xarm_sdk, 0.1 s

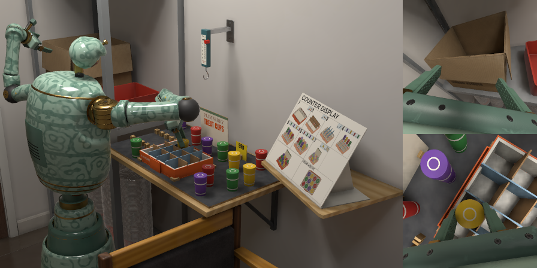R 446 -215 89, 25 -24 -94, -70 -72 0, 51. L 185 631 423, 82 41 -41, 16 -83 -53, 110. Base. Camera -895 -2140 1033, 56 75 -36, 80 -60 -1
right.set_servo_cartesian([445.7, -215.0, 88.6, 180.0, -20.1, -44.1])
right.set_gripper_position(391)
left.set_servo_cartesian([184.8, 631.1, 423.1, -127.6, -48.3, -33.4])
left.set_gripper_position(850)
base.move(0.0, 0.0, 0.0)

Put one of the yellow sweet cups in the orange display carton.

right.set_servo_cartesian([445.4, -215.7, 87.3, 180.0, -20.0, -44.1])
right.set_gripper_position(507)
left.set_servo_cartesian([184.7, 631.1, 423.1, -127.6, -48.3, -33.4])
base.move(0.1, -0.2, 0.0)
